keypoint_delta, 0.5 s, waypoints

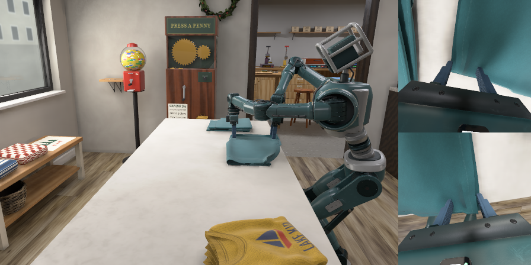R 426 480 1642, -5 100 -3, 8 3 100, 56. L 204 479 1660, 4 100 -3, -8 -2 -100, 56. Base. Camera 1296, 0 27 96, 100 0 0

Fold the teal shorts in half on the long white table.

R501507498499500507497501490 L499506497502501509501501489 B500500500
